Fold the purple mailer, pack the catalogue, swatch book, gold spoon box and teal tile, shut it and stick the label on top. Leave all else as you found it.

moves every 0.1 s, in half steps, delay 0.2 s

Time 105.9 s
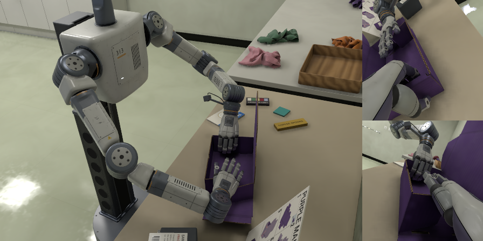C535 R518738484493582557546452575030t555604574i527644597m504653602r482645597l461621588e443680457 L526735535489599502518500598013t515464622i521438624m504435624r488433621l472434609e515690635

Rl500499501 Lt501488496i500509497m500504499r500502499
Rt501500500l499502497 L502502496t501487496i499509497r500502499l500502500
Rt501500500 Lt501486495i499510497m500503499r500502500l500502500
Lt501485494m500504499r500501500
Rt501499501 Lt501484494i500512496m500505499r500501500l501502500
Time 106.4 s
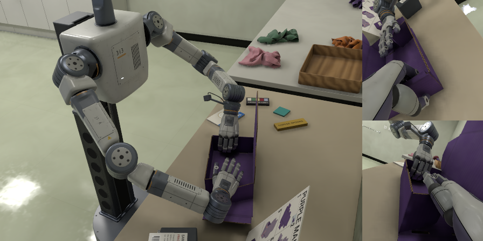C535 R518738484493582557546452575030t555604574i527644597m504653602r482645597l461619590e443680457 L526735536489599502518500598005t516461621i521441624m504440623r488436621l472438609e515689636

Lt502483493r500502500
Lt502481492i499513495m500506498l500502500
Lt502479491i499514494r500502500
L502504496499500503500i499515494m500507497r500502499
L502504496494498513500t502477490r500502499l501502499
L503504498489496525500t502476489i499516494m501508497r500502500l501503499
L504504500486494531500t503475488i499516493
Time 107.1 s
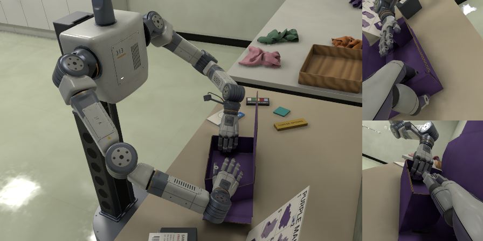C535 R518738484493582557546452575030t556604575i527644597m504653602r482645597l460621588e443680457 L526735536488599502518500598004t515460622i521442624m504441624r488439621l472441609e515689636

L504506500484494533500t503476489i499516493l500501500
R494520501 L504506500485494534500t502477489m500507497r500502499l500502500
L504508500489494532500i499515494
Rt499500500 L504520500493492523500t504475489i500513495m500505498r500502500
L503534501t507473488i500511496m500503499l498501500
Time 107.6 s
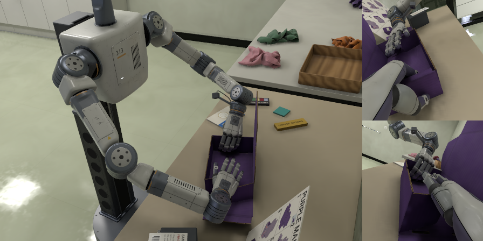C535 R518738484493582557546452575030t556604575i527644597m504653602r482645597l460621588e443680457 L526734536466593490513515598004t513462623i520443624m505443624r488441621l473441609e513691636

L503544501m500503499l499502500
Rt500501499l500502497 L501550502r500501500
L501550502r500502500
Ll500501500
Rt502499500
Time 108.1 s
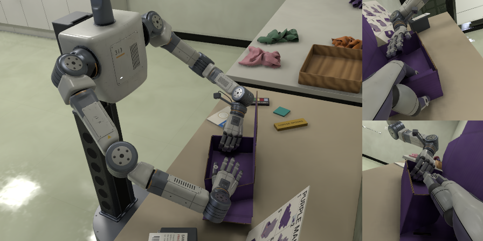C535 R518738485493582557546452575029t554604574i527644597m504653602r482645597l460621588e444680458 L525734535464592487513519597004t513464623i520445624m504445623r488443621l473442609e512692636

Rt502498501 Lr500502499
hold
hold
Rt502499501
Rt503499501
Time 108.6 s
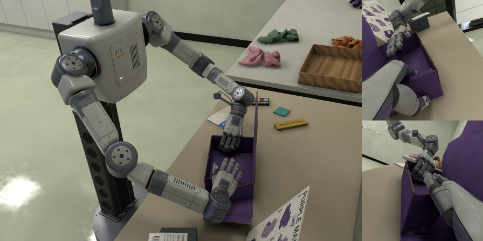C535 R518738485492582557546452575030t555604574i527644597m504653602r482645597l461620588e444680458 L526735535464593488514518597004t514463623i520445624m504444623r488444620l473442609e512692636

L500538500t506466483i500514493m500505497r500502499
Rt499500500 L503514501t506463480i500516492m500506497r500503499e496502505
Rt499500500 L504492500t504474489i499511495m500504498r500502499
Rt499500500 L504484500t501494499i498503499m500501500r500501500l500501500
Rt499500500 L504482500t501502500i498499500m500499500r500499500l500498500
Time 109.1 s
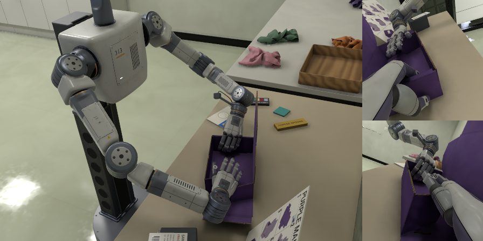C535 R518738485493582557546452574031t558603574i527644597m504653602r482645597l461620588e444680458 L525734536464592489514517598004t514463623i522445624m504444623r487444621l473442610e513692636

Lt502503500i499496500m500496500r500496500l500497500
Rt499500500 Lt503505499i499492500m500492500r500491500l499492500
Lt502509500i499488501m500489501r500489500l499490500
Lt501508501i500491501r500491501l500491499
Rt501500500 L503502498499498503500t501505501l500492499
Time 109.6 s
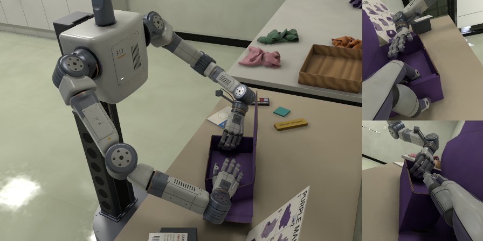C535 R518738484493582557547452574029t554604574i527644597m504653602r482645597l461621588e443680457 L525731536458590487510518598012t514468623i520441624m504441624r487440621l474438610e513691637

R494506501 L503502498501500495500t501498501i501501501m500501501r500501501l499495499
R494484501e490492487 L501498497503500482500i501502500
R490458499502500499500t499500500e466486467 L499496498506502471500t500494500i500504500m500504500r500505500l499499500
R481438500498506489500t501499500e434484448 L496494498507502465500t500495499m500501499
R461434497496510486500t502499501 L496496500507502465500t501487497i500507499m500503499r500505500l500501501
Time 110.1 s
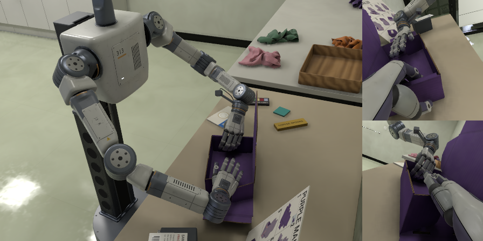C535 R518737484492582557547452574029t554605574i527644597m504653602r482645597l461621588e442679456 L526731536462592488510517598025t515473624i521433626m504434625r487433622l473427609e513690638

R443436494495512484500 L497494499506502466500t500497500i500504500m500504500l500511501
R431444490494512485500 L499498498505502474500t500499501i500504500m500503501r500505500l500506500
R423452488494512485500 Lt499507502i500503501m500503501r500506500l500505500
R425462487494512485500 L501502502501508497500i500504500m500504500r500506500l500506500
R437474491494510485500e408468478 L502500503500518500500i500505500m500505500r500506500l500505500
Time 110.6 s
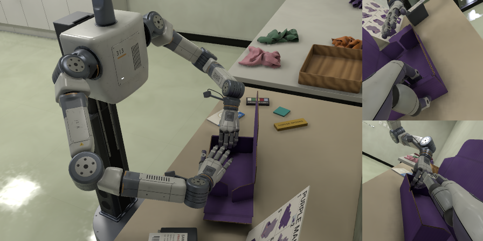C535 R507721483506584553547451573030t556604575i527644597m504653602r482645597l461621588e418675442 L527730536490599494515508599012t515466624i521440625m504438625r487439622l472434610e515688640

R457484495496508489500 L504500507500526500500t500501500i500506500m500505500r500501499l500506500
R480494498499504494500 L506502506500528500500i500505500m500505500l500506500
L506502506500528500500i500500499m500505500l500506500
L506502506501528502500t500497499i500501499l500507500
L506502506501528502500t501483495i499509497m500502498r501501500l500507500
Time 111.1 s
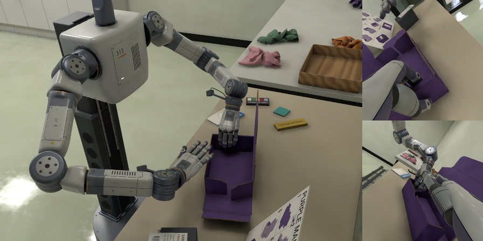C535 R494714480520586548548449571030t556604575i527644597m504653602r482645597l461621588e397668436 L527730537491600495531507595010t515470625i521446626m504444625r487445621l472440609e517686638

L504502507500528500500t503471489i499517494m501505496r501502499
L503500505500522500500t504466485i498522491m501506496r501503499
Li498523489r500503499
Lt501469486i497525489m500507497l500501500
Lm500509496
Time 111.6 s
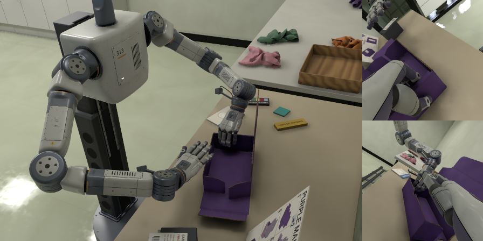C535 R494715480520585548548449571030t556604575i527644597m504653602r482645597l461621588e397668437 L528730538490599498553507585004t517465624i522445626m505449624r488446620l472449610e520685634

Lt504468485r500501500l502503499
Li498522489
hold
L499500503
hold
R500500500
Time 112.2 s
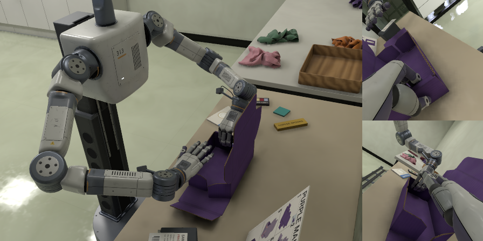C535 R494715480520585548548449571030t556604575i527644597m504653602r482645597l461621588e397668437 L529730538490599498554507584003t515466624i522447626m504448624r488448620l472450610e520685633

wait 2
B500504497
B499515486
B498531472
B496545459
B494553451
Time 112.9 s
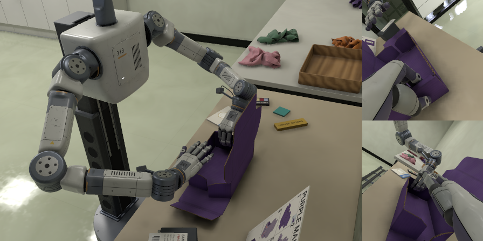C535 R494715481521585548549448570030t556604575i527644597m504653602r482645597l461621588e396668439 L529730538490599499555507583003t515466624i522447626m504448624r488448620l472451609e522685634

B492556448
B490552451
Lt505468485r500501500 B491543459
L497500497 B493530471
B496513486
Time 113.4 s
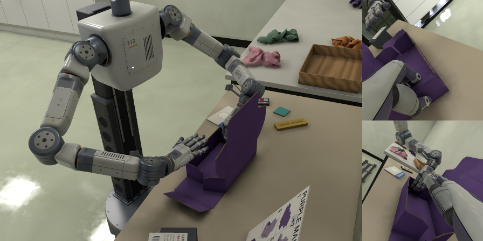C535 R489714494528586543560449561030t556604575i527644597m504653602r482645597l461621588e386668468 L534730545490599500568507573003t515466624i522447626m504448624r488448620l472451609e543685639

hold
Li497523489r500502500
hold
hold
hold
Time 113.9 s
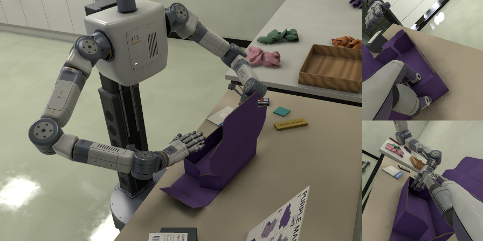C535 R487715497531585542564449558030t556604575i527644597m504653602r482645597l461621588e383668478 L534730545490599501572507569003t516466624i522447626m504448624r488449620l473451609e549685640

Lm500509495r501503499
hold
hold
hold
hold
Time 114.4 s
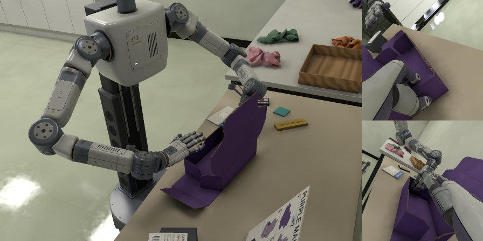C535 R487715497531585542563449558030t556604575i527644597m504653602r482645597l461621588e383668478 L534730546490599501572507569003t515466624i520447626m503449624r488450621l473451609e549685640

L499500499500506500500
L496500499500512500500
L494500497500514500500
L494500497500514500500
L496500499500514500500
